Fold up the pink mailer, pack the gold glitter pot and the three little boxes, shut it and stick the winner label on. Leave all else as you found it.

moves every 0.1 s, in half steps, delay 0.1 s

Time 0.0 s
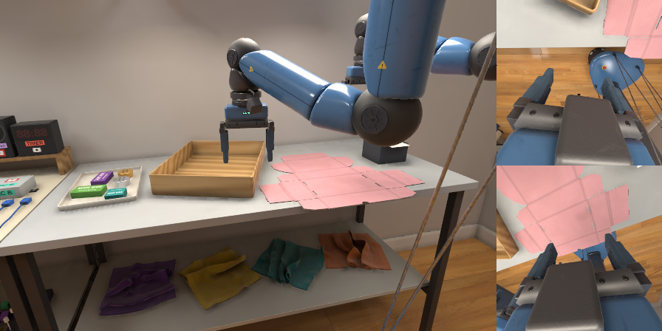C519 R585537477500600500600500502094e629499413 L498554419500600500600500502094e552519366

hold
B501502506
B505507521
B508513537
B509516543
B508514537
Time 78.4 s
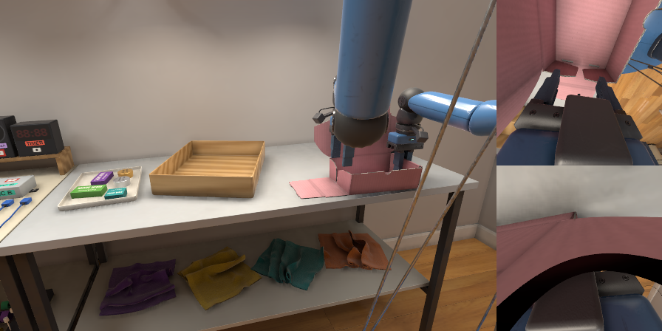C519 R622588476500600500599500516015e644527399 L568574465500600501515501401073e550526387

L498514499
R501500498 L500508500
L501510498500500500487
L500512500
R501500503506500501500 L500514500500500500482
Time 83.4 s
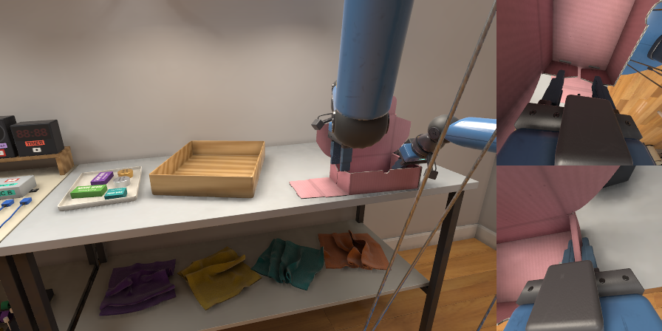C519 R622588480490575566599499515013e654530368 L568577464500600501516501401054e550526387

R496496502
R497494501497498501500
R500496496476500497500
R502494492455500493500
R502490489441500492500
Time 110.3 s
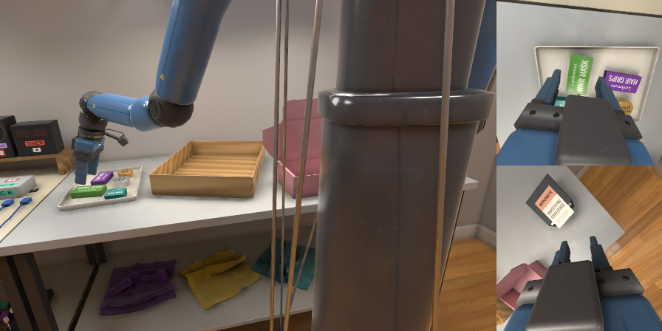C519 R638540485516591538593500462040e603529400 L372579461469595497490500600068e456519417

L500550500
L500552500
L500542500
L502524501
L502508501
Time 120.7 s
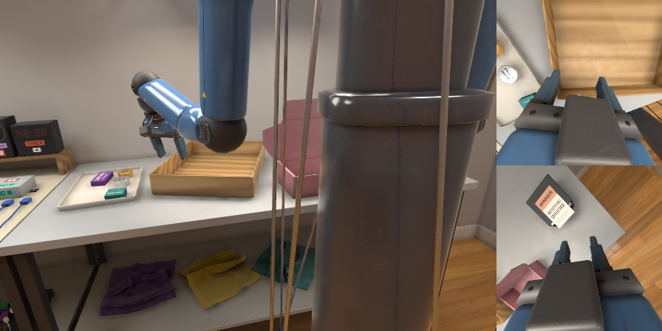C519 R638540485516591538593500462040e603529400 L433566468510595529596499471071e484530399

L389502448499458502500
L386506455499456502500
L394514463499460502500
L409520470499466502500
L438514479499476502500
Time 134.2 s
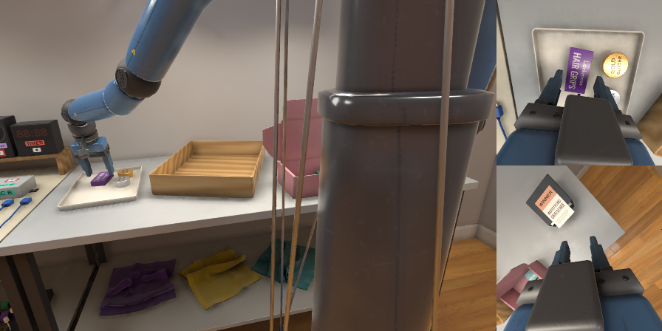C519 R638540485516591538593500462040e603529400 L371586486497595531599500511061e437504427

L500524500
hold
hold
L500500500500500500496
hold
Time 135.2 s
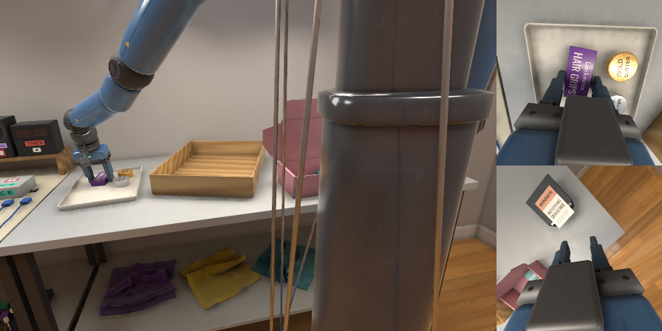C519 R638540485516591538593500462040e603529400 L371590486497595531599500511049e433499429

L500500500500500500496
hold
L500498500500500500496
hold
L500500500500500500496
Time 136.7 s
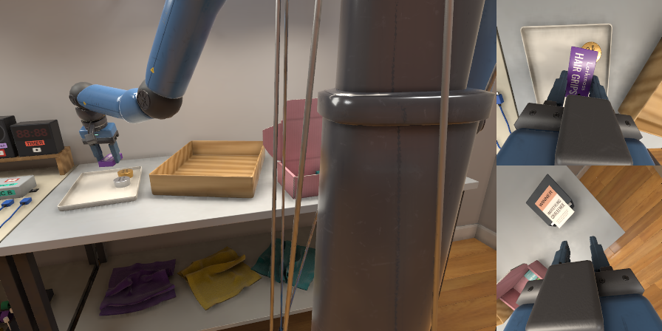C519 R638540485516591538593500462040e603529400 L385572483499595531600500503044e449515420

L610480473501536498500
L612486476501536498500
L615488483501536498500
L616492492501538498500
L618496499501540498500
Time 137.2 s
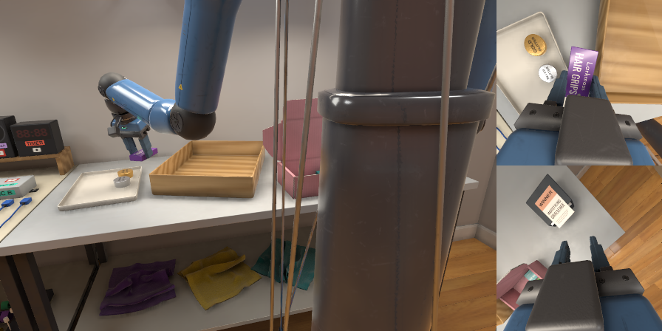C519 R638540485516591538593500462040e603529400 L416566477510595530595500470044e469526410

L617498501499538497500
L617500501499538497500
L615500494501536498500
L615502483501532498500
L613502472500530500500
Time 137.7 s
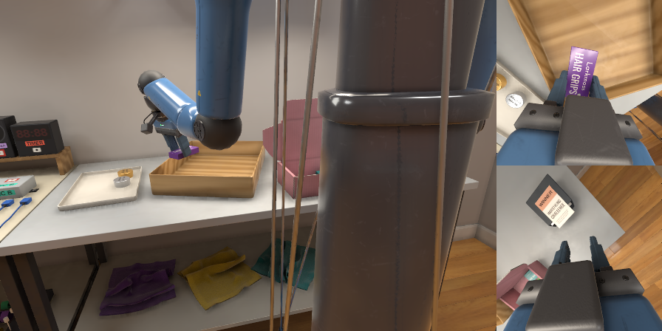C519 R638540485516591538593500462040e603529400 L451566476521595524577499437044e486530400

L608502462500528500500
L605502454501526498500
L604502449501524498500
L603502447500524500500
L603502447500524500500
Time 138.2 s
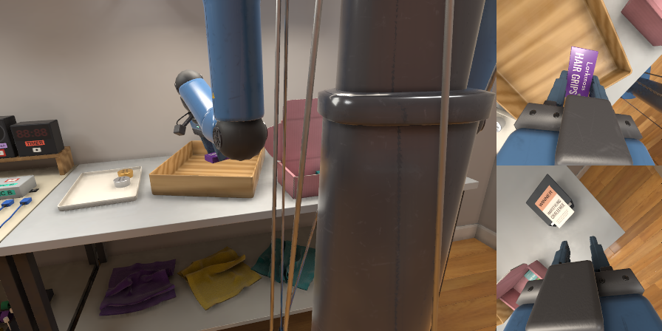C519 R638540485516591538593500462040e603529400 L480567463525595518560500420044e496529381

L606502452501524498500
L609500460499524497500
L611500471499524497500
L614498485501524498500
L616500499501524498500
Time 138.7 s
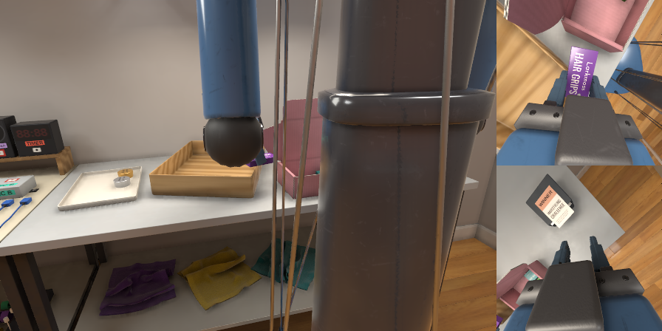C519 R638540485516591538593500462040e603529400 L511567454528595512540500408044e490527369

L615504507500522500500
L610512514500518500500
L603518517499514497500
L577516516499510497500
L545510511501506498500
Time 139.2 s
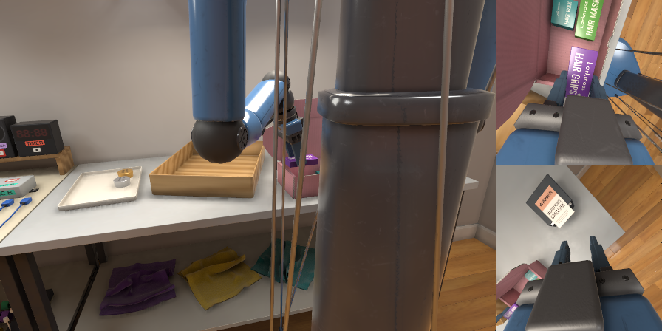C519 R638540485516591538593500462040e603529400 L537569457530595507525500403044e486529381

L521504506
L507502503
hold
hold
hold
L500532500
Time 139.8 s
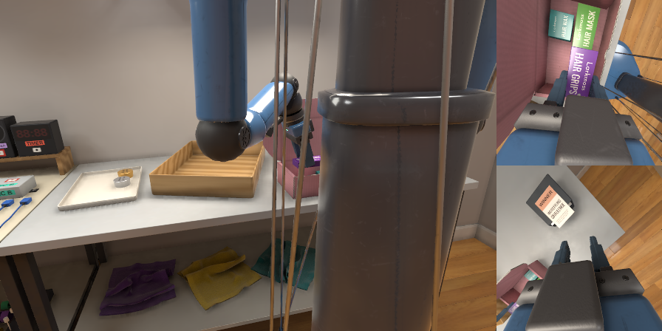C519 R638540485516591538593500462040e603529400 L541571458530595507524500403044e487530384

L502566501
L500580500
L498574499
L498552499
L500530500500500500511
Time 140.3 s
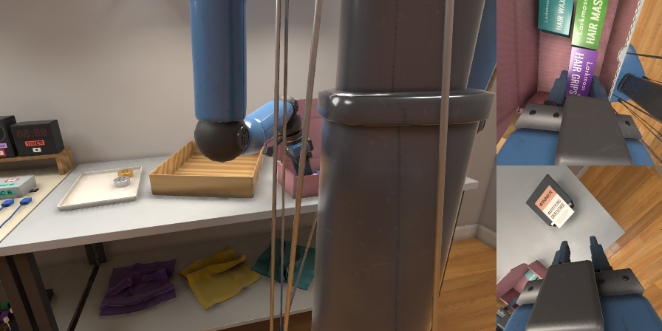C519 R638540485516591538593500462040e603529400 L541588458530595507523500403044e486529384

L500512500
hold
hold
hold
hold
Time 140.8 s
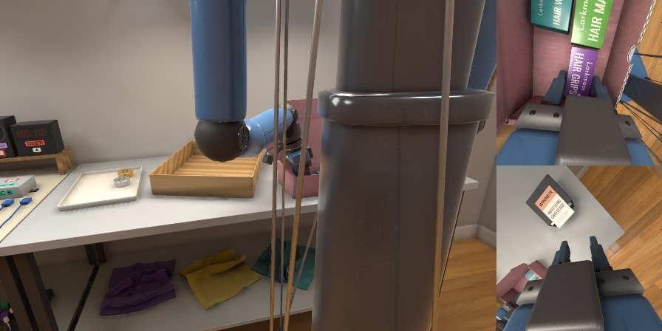C519 R638540485516591538593500462040e603529400 L541591458530595507523500403055e486529384

hold
hold
L500448500
L498398499500500500508
L482390496500496500500
L461408490499490502500
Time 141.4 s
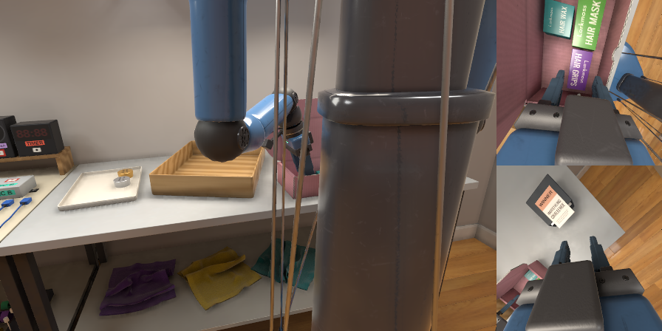C519 R638540485516591538593500462040e603529400 L539574458530595508525500403061e486529383

L426444485499482502500
L396480482499474502500
L382498485497464501500
L379502493497454503500
L380502506497450503500
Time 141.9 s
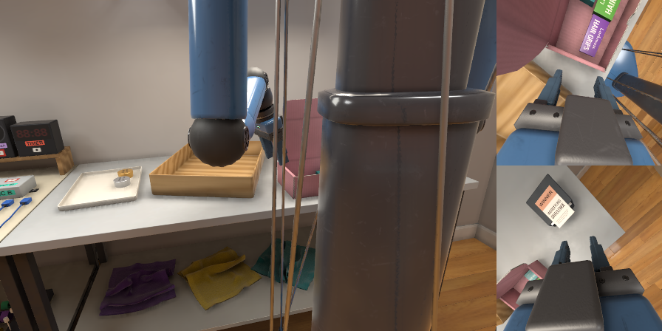C519 R638540485516591538593500462040e603529400 L516566455527595513547499412063e486527371

L383502520499452504500
L387502539499454504500
L392500555499454504500
L395500563499456504500
L396498566499456502500
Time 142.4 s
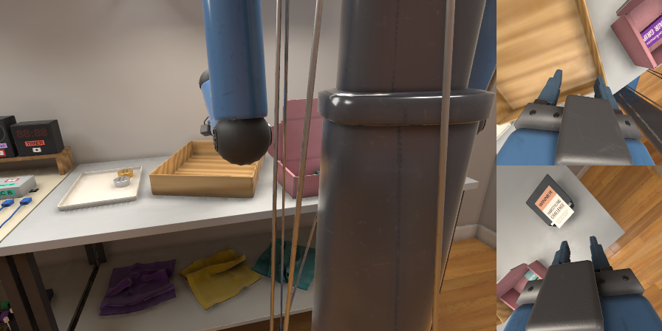C519 R638540485516591538593500462040e603529400 L485567464517596522581499441063e496528374

L394496565499456502500
L394498561499454504500
L390498553499448502500
L386498543499444502500
L383498527499438502500
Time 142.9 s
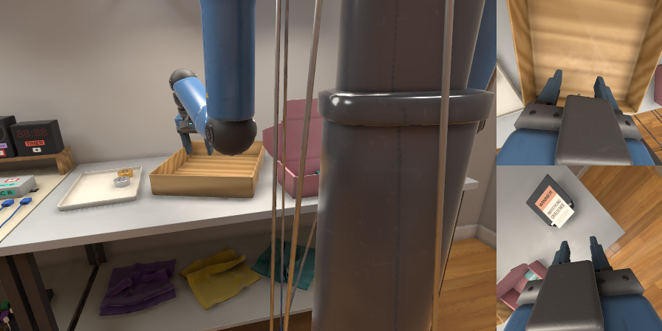C519 R638540485516591538593500462040e603529400 L456566480506596526598499482063e490530395

L379498515501434503500
L378502512501430503500
L379506515501430503500
L381510522503430503500
L384514531503432503500
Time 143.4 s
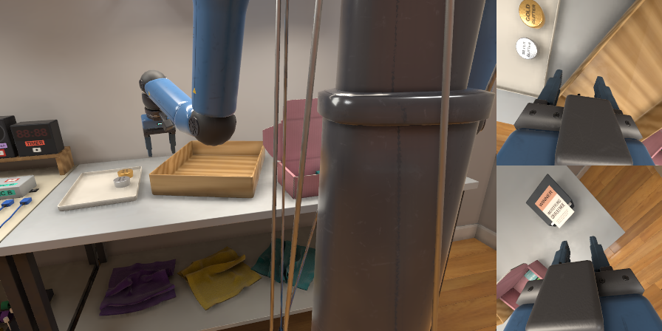C519 R638540485516591538593500462040e603529400 L419568485486596524587500550063e477527410

L387520539503434503500
L391526540503436503500
L403536536503454503500
L418540531503476503500
L445530520501488503500
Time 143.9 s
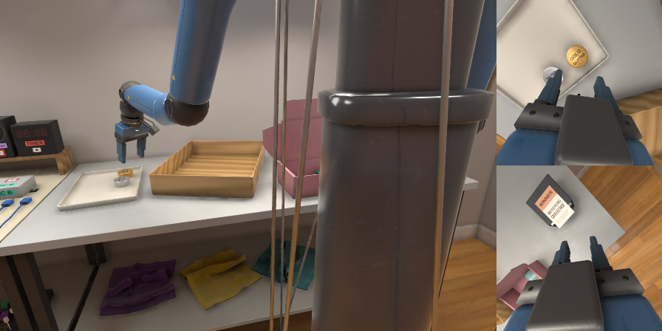C519 R638540485516591538593500462040e603529400 L392576495474595517554500584063e461518426

L473516509
L490506503
hold
hold
hold
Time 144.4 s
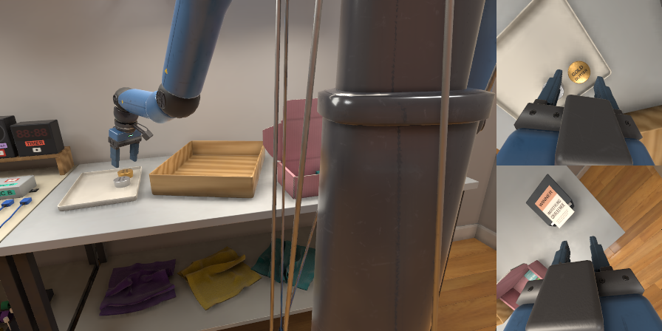C519 R638540485516591538593500462040e603529400 L388579496473595516553500585063e458516428

L496526505500500500507
L493550506
L496552505
L499544502
L502524501
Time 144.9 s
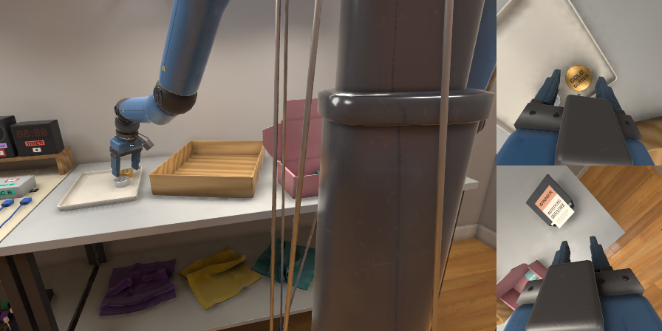C519 R638540485516591538593500462040e603529400 L387589497473595516553500585070e456514431

L501506498
L501500498
L501500498501500498496
hold
hold
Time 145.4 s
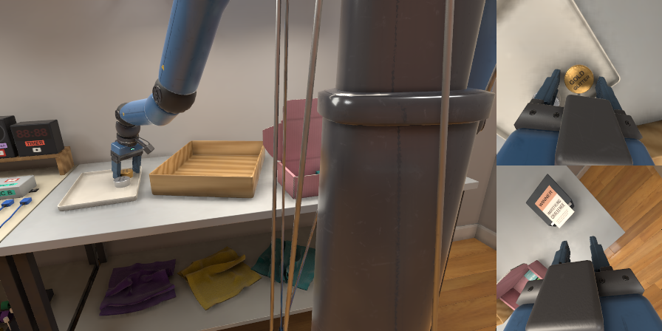C519 R638540485516591538593500462040e603529400 L387590497474595516553500585070e455514431

hold
L500498500499500502496
hold
L500500500500500500496
L500500500
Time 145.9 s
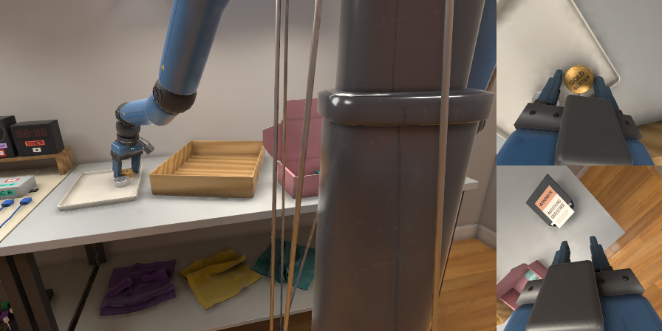C519 R638540485516591538593500462040e603529400 L387590497473595516553500585059e456514431

L500500500500500500496
hold
L500500500500500500496
hold
L500498500500500500496
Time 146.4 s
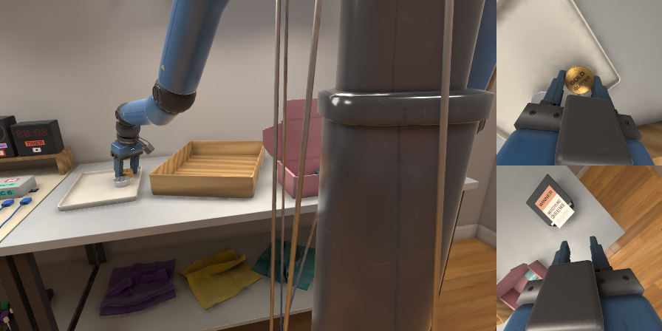C519 R638540485516591538593500462040e603529400 L387590497474595516553500585051e455514431

hold
L500500500500500500496
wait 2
L505460498
L515424493
L545416483500502500500
L573424470500506500500
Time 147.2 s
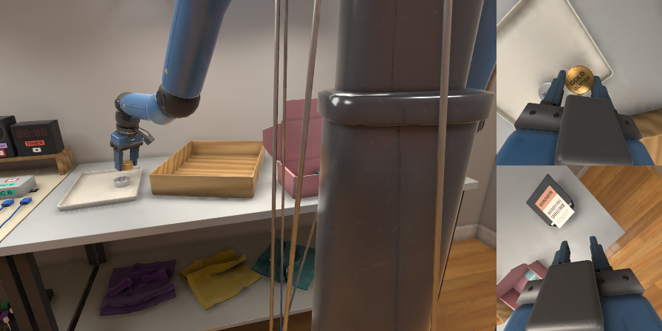C519 R638540485516591538593500462040e603529400 L390580496473595516553500585051e458516428

L593442462500514500500
L605462460499520497500
L609476460497522497500
L612482463498522499500
L617488473498524499500
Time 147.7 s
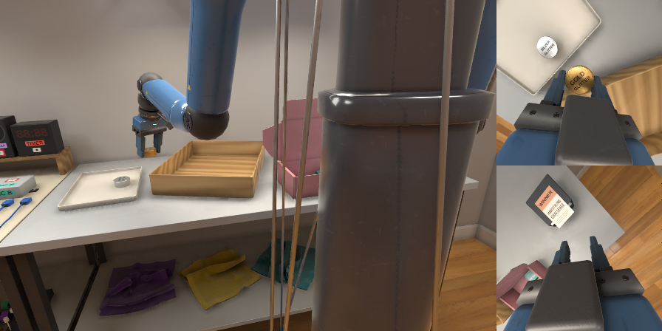C519 R638540485516591538593500462040e603529400 L417567486477595520565500576051e475526413

L618492480498524499500
L619496485498524499500
L621500485501522498500
L617502478501520498500
L615502466500520500500
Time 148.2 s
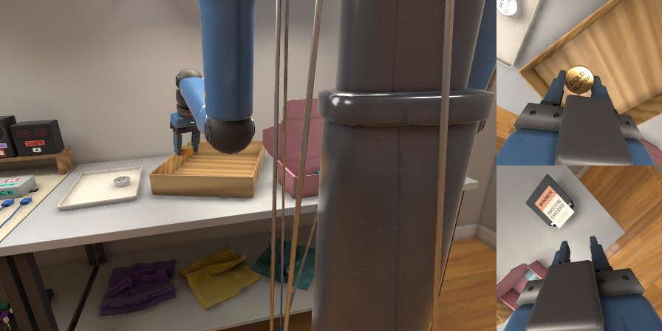C519 R638540485516591538593500462040e603529400 L450566481481595524580501560051e489530397

L611502454501518498500
L607502444501516498500
L603502436500514500500
L602504434498514499500
L601504435499514497500
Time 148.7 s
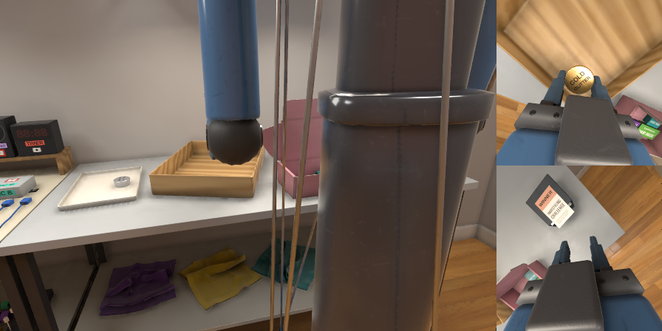C519 R638540485516591538593500462040e603529400 L482567465485595526589502546051e491528372

L603502441501514498500
L610500456501516498500
L615500473499516497500
L617500495499516497500
L618500516501516498500
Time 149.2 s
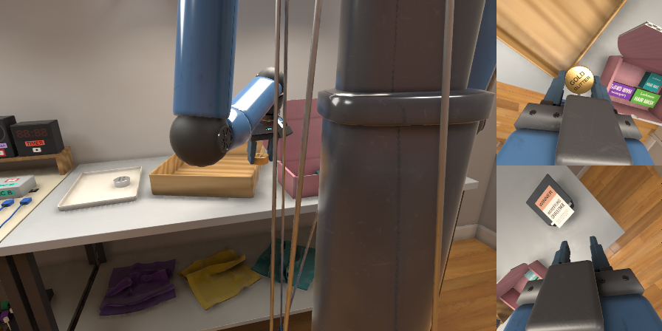C519 R638540485516591538593500462040e603529400 L513567456489595529595501532051e478527372

L613506540501512498500
L602512558501510498500
L589514565501508498500
L575514562501506498500
L548510542
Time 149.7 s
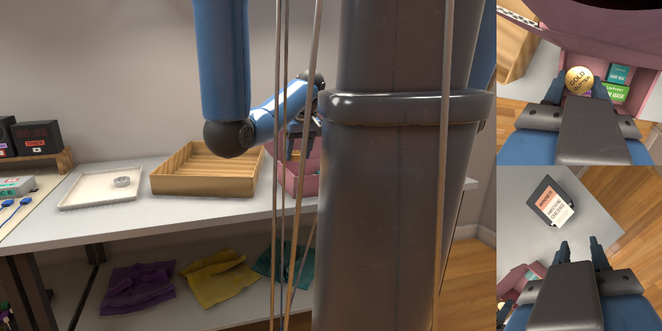C519 R638540485516591538593500462040e603529400 L537569469492595530597500524051e489530390

L524504522500502500500
L510500508
hold
hold
L500500500
L500506500
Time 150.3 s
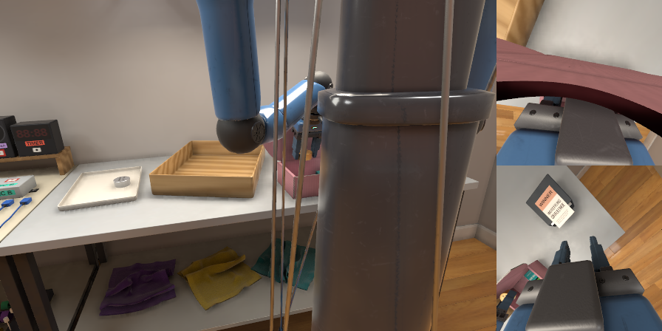C519 R638540485516591538593500462040e603529400 L542571474493595530597500523051e495530397

L500534500
L501564498
L499576497
L499572497
L501552498
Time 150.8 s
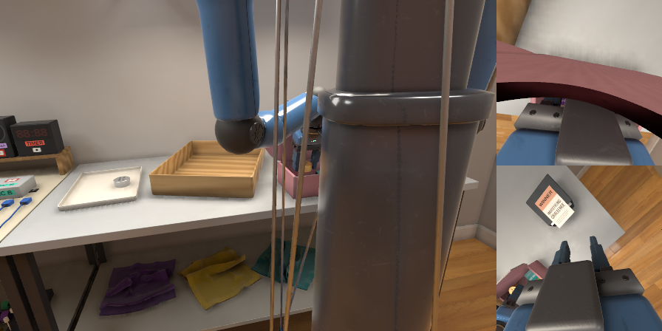C519 R638540485516591538593500462040e603529400 L542583474492595530597501523051e494530396

L500530500501500498512
L500512500
hold
hold
hold
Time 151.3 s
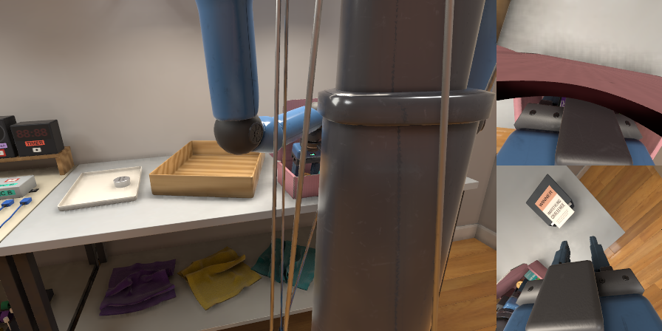C519 R638540485516591538593500462040e603529400 L542591474493595530597500523063e493530396

hold
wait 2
L500442500
L495390496
L472390477
L445416454501498503500
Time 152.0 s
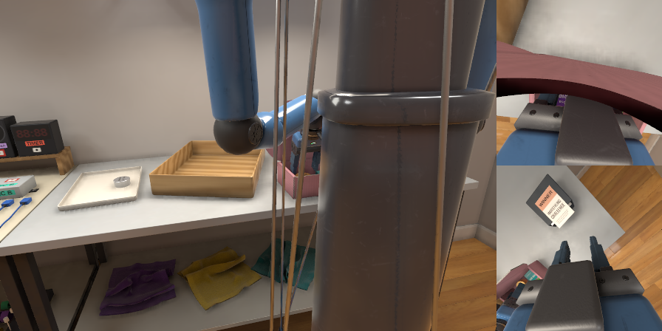C519 R638540485516591538593500462040e603529400 L542579473493595530597499523063e493530395

L423444433502496501500
L405466424502496501500
L394470445502494501500
L391466483502492501500
L403466536500492500500
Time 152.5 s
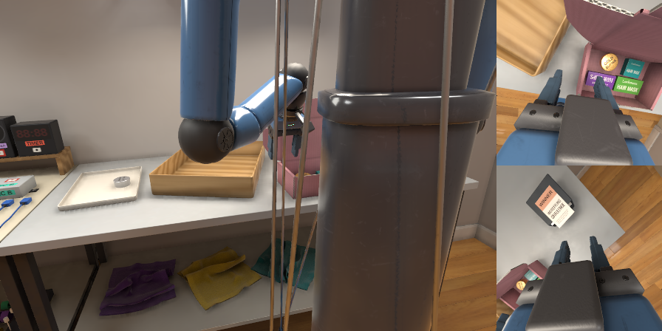C519 R638540485516591538593500462040e603529400 L517562457492594532596499527063e479527373

L416464582500492500500
L415462596502492501500
L405462588504494501496
L393460575506494502500
L385456562506494502500
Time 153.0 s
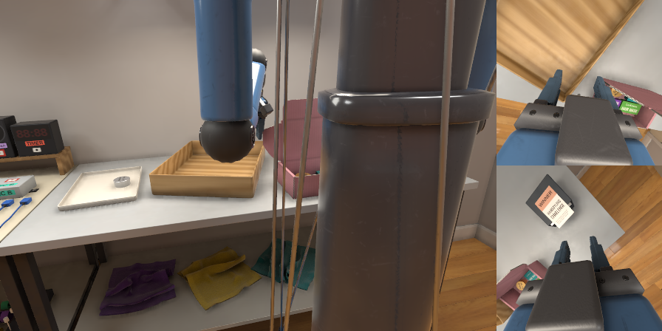C519 R638540485516591538593500462040e603529400 L492553477491594533594498533063e491530387

L379456549505496504500
L380456540506496507496
L386458532506496507500
L399464524504496506496
L430474515
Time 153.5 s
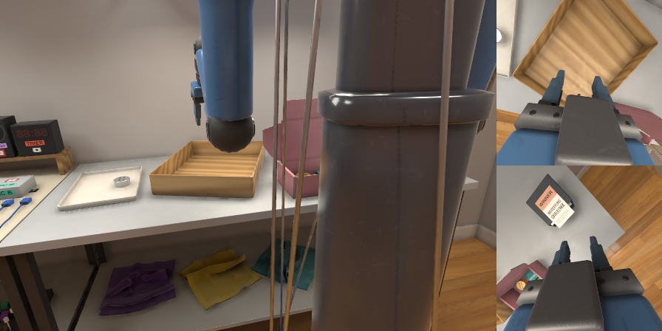C519 R638540485516591538593500462040e603529400 L463542488487592537593498536055e489530401

L461484507503498503496
L484494503
L497498501501500503496
hold
L500498500500500500497
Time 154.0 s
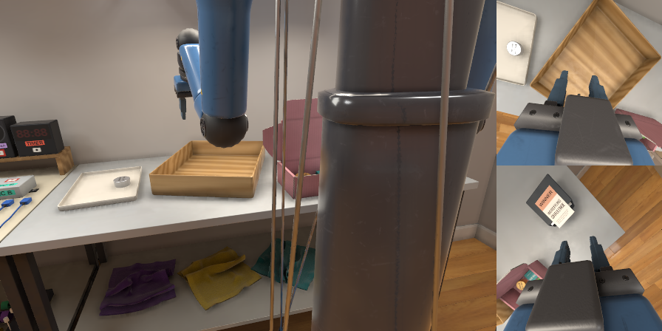C519 R638540485516591538593500462040e603529400 L453539490485591538593500537043e486529405

hold
hold
L500500500 B496496505
B490490513
B482482521
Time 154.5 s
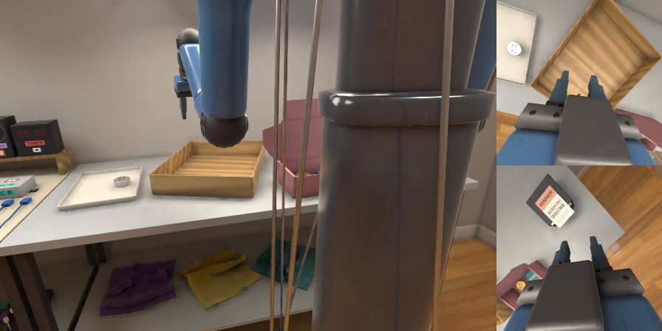C519 R638540485515591538593499463040e605529399 L452539488485591538592500538040e487529403

B476475528
B472470534
B469467538
B468465540
B469465539
